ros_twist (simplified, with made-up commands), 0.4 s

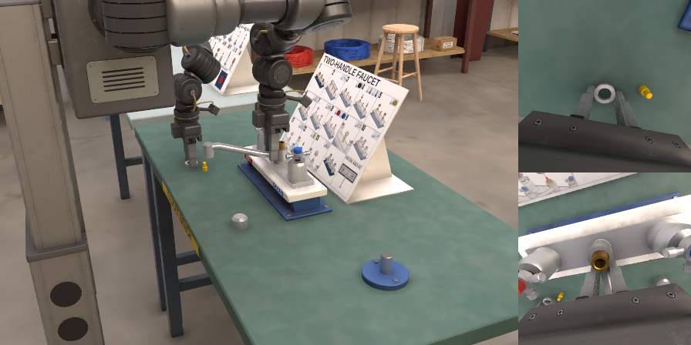R 407 61 958, -3 0 -100, 1 -100 0, 18. L 256 297 873, 0 0 -100, 1 -100 0, 35. Base. Camera -69 -1150 1505, 31 85 -42, 94 -35 -2

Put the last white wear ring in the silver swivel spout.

right_twist: {linear: {x: 0.000, y: 0.000, z: 0.007}, angular: {x: 0.00, y: 0.00, z: 0.00}}
right_gripper: {position: 0.031}
left_twist: {linear: {x: 0.000, y: 0.000, z: 0.000}, angular: {x: 0.00, y: 0.00, z: 0.00}}
left_gripper: {position: 0.000}
cmd_vel: {linear: {x: 0.000, y: 0.000}, angular: {z: 0.000}}
